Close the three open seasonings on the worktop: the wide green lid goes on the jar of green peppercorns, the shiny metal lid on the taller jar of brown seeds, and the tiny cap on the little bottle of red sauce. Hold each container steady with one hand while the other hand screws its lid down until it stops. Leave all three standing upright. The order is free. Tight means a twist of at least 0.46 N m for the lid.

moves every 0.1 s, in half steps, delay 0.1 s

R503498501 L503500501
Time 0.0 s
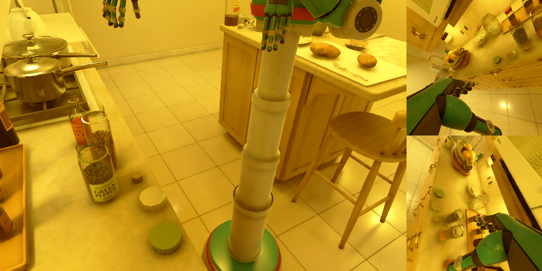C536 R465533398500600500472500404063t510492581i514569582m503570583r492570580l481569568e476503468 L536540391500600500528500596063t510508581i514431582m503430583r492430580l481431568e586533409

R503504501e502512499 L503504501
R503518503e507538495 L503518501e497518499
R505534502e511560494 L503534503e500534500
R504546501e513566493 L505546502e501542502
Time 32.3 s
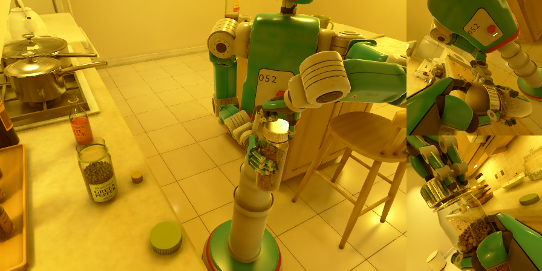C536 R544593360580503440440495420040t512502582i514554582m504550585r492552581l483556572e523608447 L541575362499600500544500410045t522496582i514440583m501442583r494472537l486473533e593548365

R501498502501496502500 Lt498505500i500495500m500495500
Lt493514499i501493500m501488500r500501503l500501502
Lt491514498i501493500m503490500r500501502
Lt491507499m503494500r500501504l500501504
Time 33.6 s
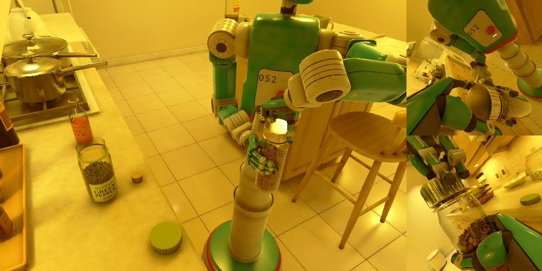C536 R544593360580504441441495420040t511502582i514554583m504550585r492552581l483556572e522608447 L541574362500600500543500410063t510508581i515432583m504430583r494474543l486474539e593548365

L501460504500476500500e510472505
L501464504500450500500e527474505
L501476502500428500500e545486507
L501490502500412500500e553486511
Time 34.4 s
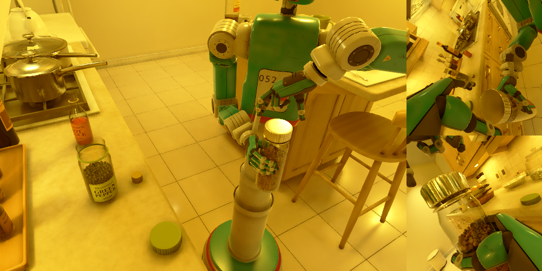C536 R544593360580504441441495420040t511502582i514554583m504550585r492552581l483556572e522608447 L541565362500600499598500481063t510508581i515432583m504430583r494474543l486474540e607540369

R496498495500498500500 L502490487523414505500e515478514
R493498487500494500500 L503492471544422512500e511494507
R493500479500492500500 L507498459557428522500
R489500476501492502500 L513504457561434534500
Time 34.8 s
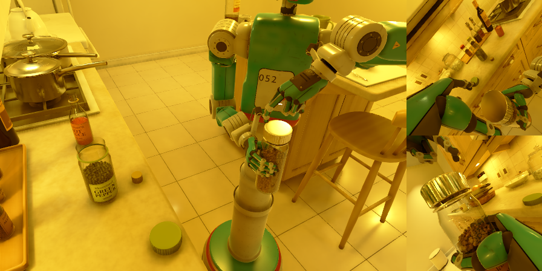C536 R543593358582504443443495418040t511502582i514554583m504550585r492552581l483556572e520609445 L541564358491598519591501540063t510508581i515432583m504430583r494474543l486474540e612535372

R492498477501490502500 L520510461560438543500
R492496477499490503500 L522514467555442548500
R490496478498492501500 L523520475549442555500
R489498481500492500500 L521522482543446561500
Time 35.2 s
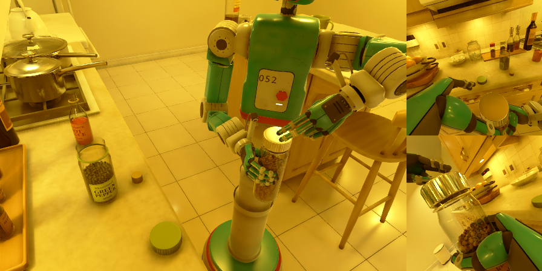C536 R542593352586504449449494414040t511502582i514554583m504550585r492552581l483556572e513608438 L544566350448573544564500577063t510508581i515432583m504430583r494474543l486474540e620543374

R492498484 L514524486538466561500e533554520
R493498487501496502500 L508524487533484558500
R494498489501496502500 L505526485528492556500
R494498494 L505526490525496553500
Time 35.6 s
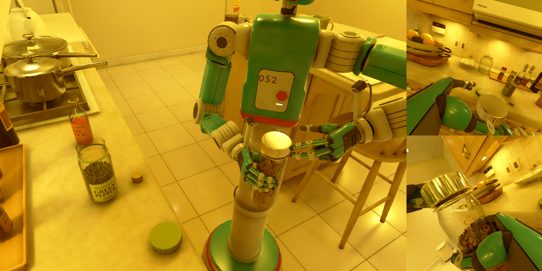C536 R540593349588505452453494412040t511502582i514554583m504550585r492552581l483556572e508607432 L546570346415530543545500589063t510508581i515432583m504430583r494474543l486474540e627556378

R496498499500498500500 L505524496523498547500
L503516501514500529500e485562512
L501506504
L499500504501500502500
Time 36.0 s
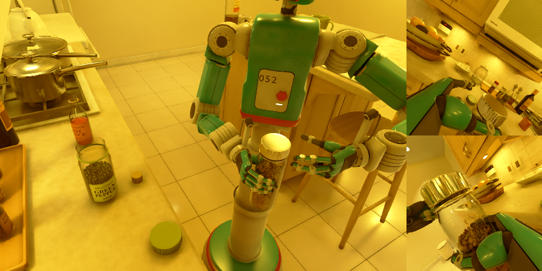C536 R540593348588505453454494412040t511502582i514554583m504550585r492552581l483556572e505606431 L547573345410500544544500590063t510508581i515432583m504430583r494474543l486474540e626572381

hold
hold
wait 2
L498498505
R497496503
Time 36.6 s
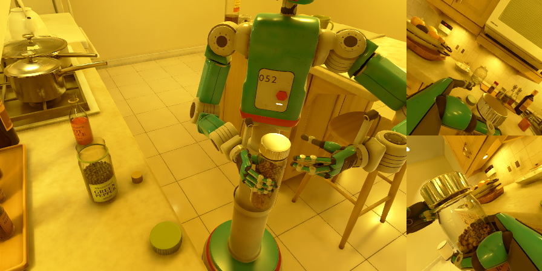C536 R540593348588505453454494412040t511502582i514554583m504550585r492552581l483556572e505606431 L547573345410500544544500590063t510508581i515432583m504430583r494474543l486474540e626573381

L497498503
L497498503
hold
hold
Li500497499
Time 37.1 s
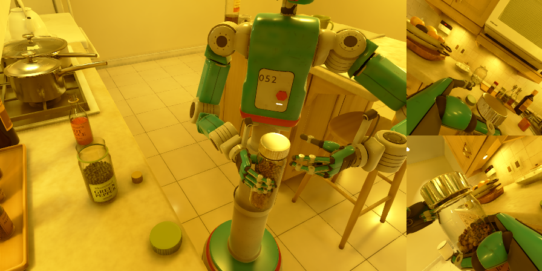C536 R540593348588505453454494412040t511502582i514554583m504550585r492552581l483556572e505606431 L547573345410500544544500590063t510508581i515432583m504430583r494474543l486474540e626573381

Lt500505498i500492496m500496498r499500505l500501501
Lt499511494i499486492m500490494r498492522l500501511
Lt499514491i499485490m499487492r496467532l497485527
Lt500512491i499489492m499487491r497448522l494456523
Li500492493m499491493r499447503l493444502
